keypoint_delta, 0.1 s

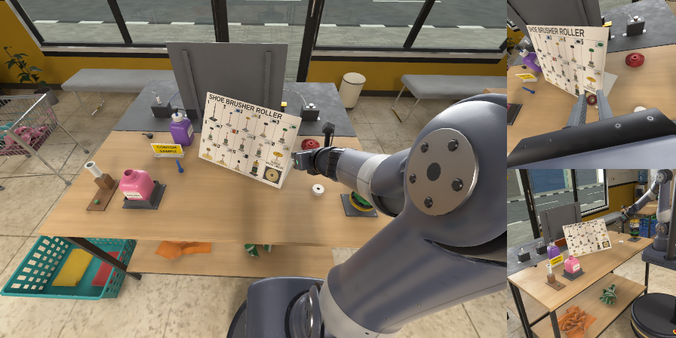R 146 487 475, -25 62 75, 96 5 27, 21. Base. Head 2 50. Camera 733, 0 76 65, 100 0 0

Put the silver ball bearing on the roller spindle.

R554484492525495515507492505 B500500500
